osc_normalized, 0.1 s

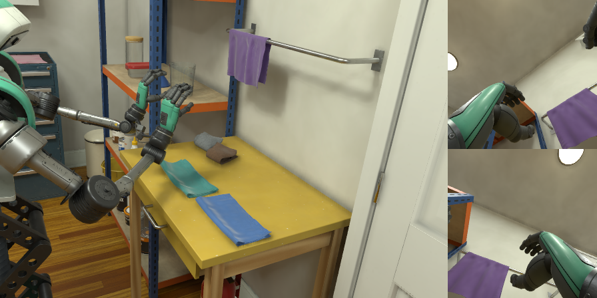R 606 -15 1169, 90 26 35, -34 -10 93, 55, tips 15 12 125, 21 82 126, 4 82 125, -13 83 122, -27 84 109. L 613 198 1165, 93 0 37, 37 0 -93, 55, tips 15 -12 124, 21 -82 125, 4 -82 125, -12 -82 122, -28 -84 109. Base. Camera 75 -1188 1515, 47 80 -38, 88 -48 7

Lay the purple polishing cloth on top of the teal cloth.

[-0.008, 0.008, 0.013, 0.020, -0.035, 0.002, -0.14, 0.000, 0.000, 0.000, 0.000, 0.000, 0.000, 0.000, 0.000, 0.000, 0.000, 0.000, 0.000, 0.000, 0.000, 0.000, 0.000, 0.005, 0.013, 0.004, -0.032, 0.008, -0.16, 0.000, 0.000, 0.000, 0.000, 0.000, 0.000, 0.000, 0.000, 0.000, 0.000, 0.000, 0.000, 0.000, 0.000, 0.000, 0.000, 0.000, 0.000]
